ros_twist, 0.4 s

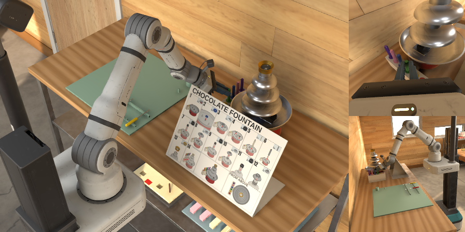R 711 13 128, 60 -56 -57, -68 -73 0, 11. Base. Camera -453 -906 1384, 50 53 -68, 71 -71 -3

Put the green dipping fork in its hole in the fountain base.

twist: {linear: {x: -0.002, y: 0.000, z: -0.002}, angular: {x: 0.00, y: -0.01, z: 0.00}}
gripper: {position: 0.026}
cmd_vel: {linear: {x: 0.000, y: 0.000}, angular: {z: 0.000}}
